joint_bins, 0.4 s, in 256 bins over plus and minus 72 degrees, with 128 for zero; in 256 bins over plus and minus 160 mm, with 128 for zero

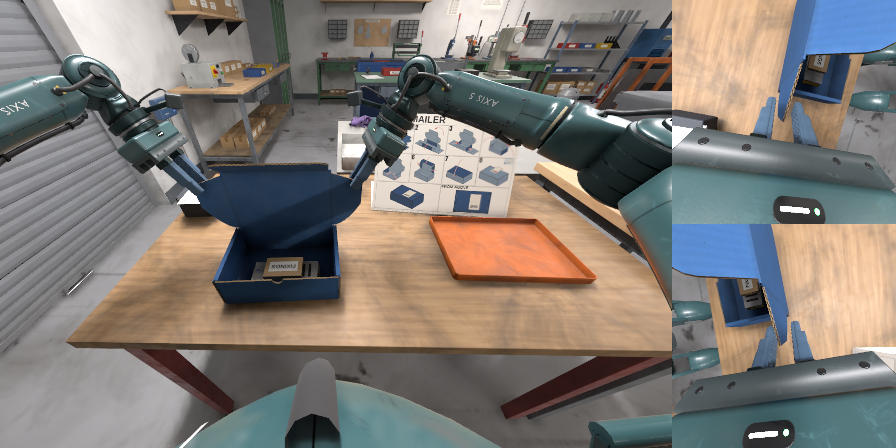R joints 100 31 -87 74 -63 80 -45, 547 -79 204, -1 48 -88, 100 -2 -2, 21. L joints 101 47 -90 68 -59 91 -66, 549 254 204, -2 -48 -88, -100 1 2, 24. Torso joints 308. Base. Head -4 40. Camera 115 -6 446, 76 -5 -64, -7 -100 0

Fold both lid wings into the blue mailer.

132 134 120 147 120 112 161 30 129 139 125 151 122 111 159 33 128 128 128 128 128 128
